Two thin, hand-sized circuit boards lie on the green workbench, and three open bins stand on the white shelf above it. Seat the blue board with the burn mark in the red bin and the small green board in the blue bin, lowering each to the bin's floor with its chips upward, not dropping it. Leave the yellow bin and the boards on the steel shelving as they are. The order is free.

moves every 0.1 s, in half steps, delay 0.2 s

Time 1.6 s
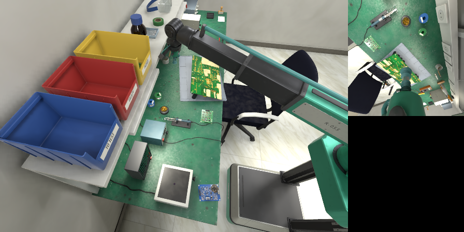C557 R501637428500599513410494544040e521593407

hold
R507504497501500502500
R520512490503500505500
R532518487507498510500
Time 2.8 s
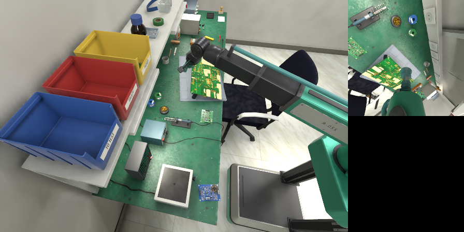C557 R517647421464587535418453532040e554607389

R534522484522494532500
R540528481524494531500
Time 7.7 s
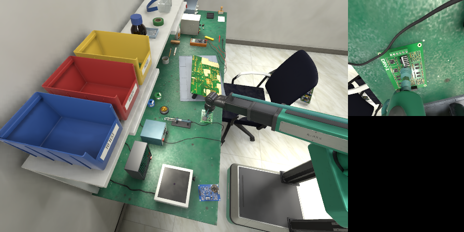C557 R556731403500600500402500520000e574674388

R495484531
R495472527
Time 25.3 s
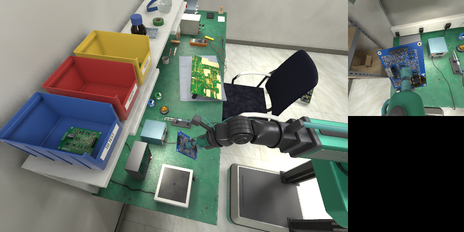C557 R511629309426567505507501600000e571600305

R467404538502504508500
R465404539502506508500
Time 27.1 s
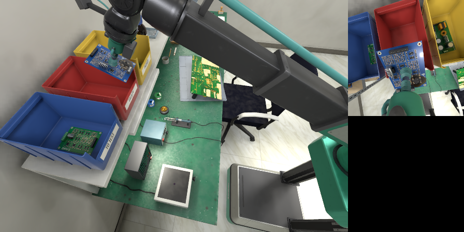C557 R456571339459591508520500598000e494538332

R444564509493500463500
R453576509494500465500
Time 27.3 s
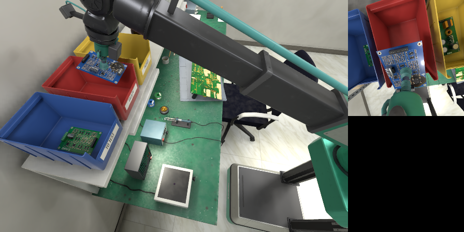C557 R448576340472596505519500598000e481540334

R461586507494500469500
R470588508496500478500
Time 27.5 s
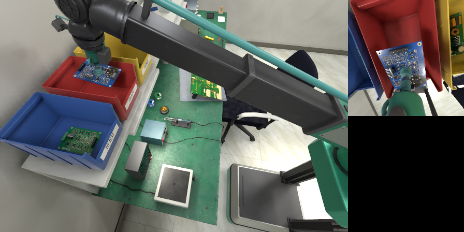C557 R443583341485599503519500598000e470546336

R480582505498500487500
R490568503
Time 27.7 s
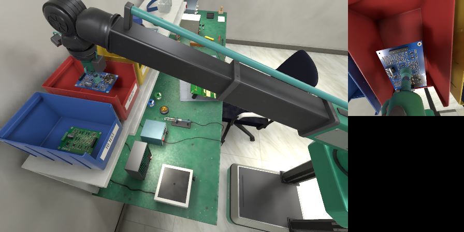C557 R439593342496600501519500598000e462555337

R496556502
R498542501
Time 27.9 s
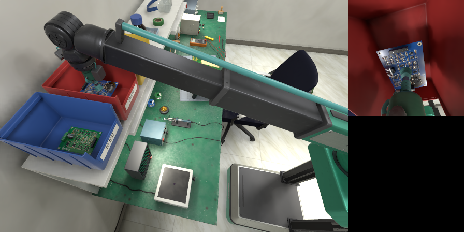C557 R437601343500600500519500598000e460561338

R498530501
R500516500
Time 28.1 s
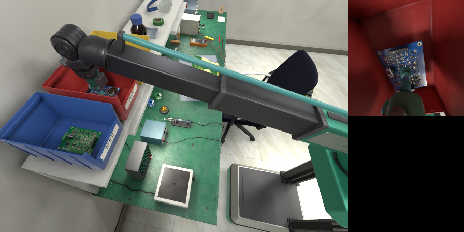C557 R437607343500600501519499598000e461566338

hold
hold
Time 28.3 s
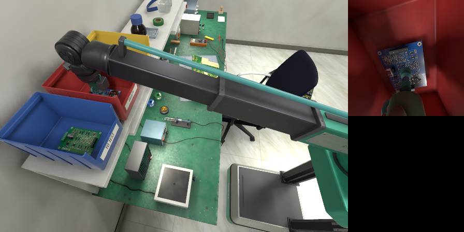C557 R436610343500600501519500598000e461568338

hold
hold
R500502500
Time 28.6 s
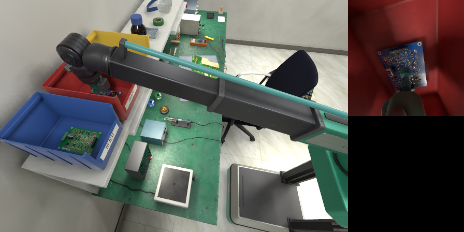C557 R437610343500600501519500598000e461568338

R500506500
R500510500
R500512500
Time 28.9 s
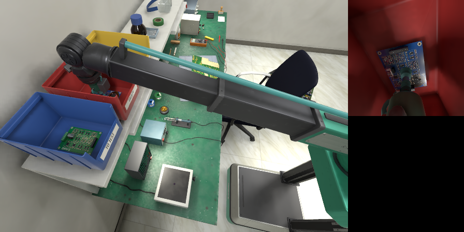C557 R437611343500600501519500598000e461568338

R500512500
R500510500
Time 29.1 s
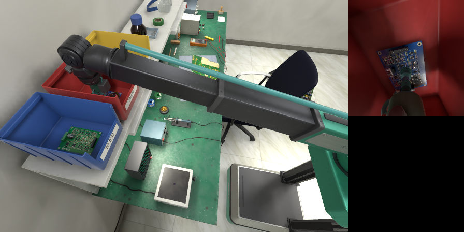C557 R437612343500600501519500598000e461570338

R500500500
hold
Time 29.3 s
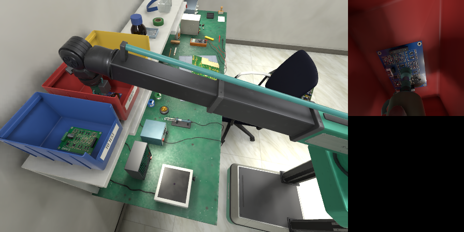C557 R437612343499600501519500598000e461570338

hold
hold
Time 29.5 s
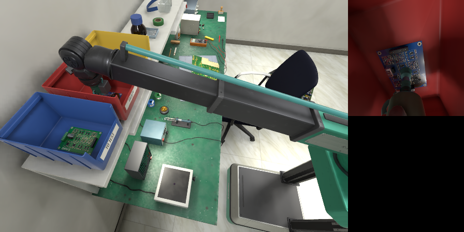C557 R436612343500600501519500598000e461570338

hold
hold
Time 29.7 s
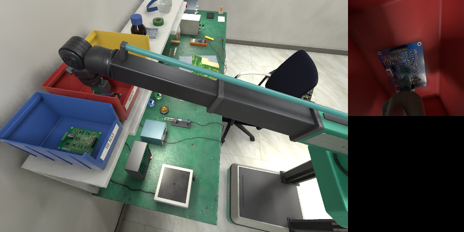C557 R437612343500600501519500598000e461570338

R500500500500500500530
hold
hold
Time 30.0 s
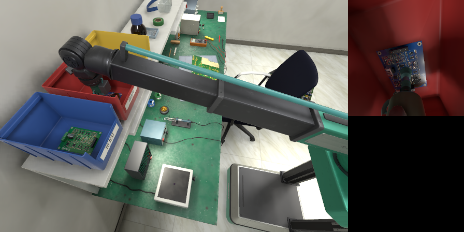C557 R437612343500600501519500598000e461570338

hold
hold
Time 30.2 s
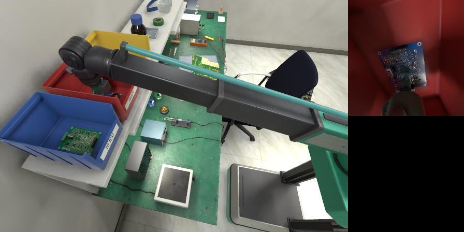C557 R437612343500600500519500598040e461570338

hold
hold
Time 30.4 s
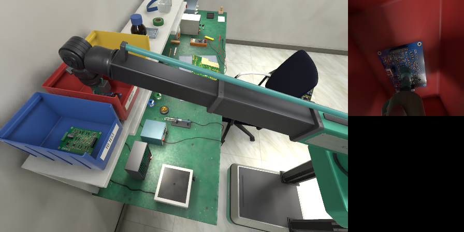C557 R437612343500600501519500598040e461570338

hold
R500484500
R500466500
R506444499
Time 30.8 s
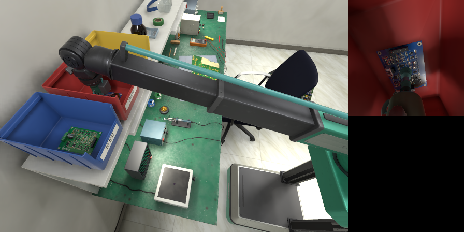C557 R437612343500600501519500598040e461569338

R513430498
R527420496501500511500
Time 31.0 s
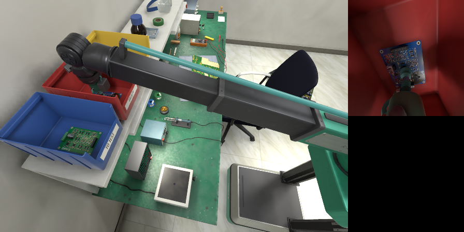C557 R437607343499600501519500598040e461564338

R542414491503500521500
R555426489505500529500
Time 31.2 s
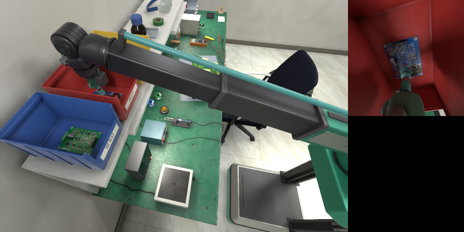C557 R438599342499600501519500598040e465556337

R557442488506500535500
R559458489507500537500
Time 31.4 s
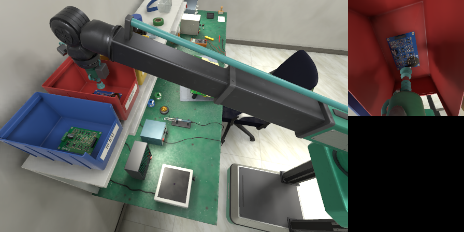C557 R444590341489599502519500598040e475549335

R563466488507500537500
R569472487507500537500
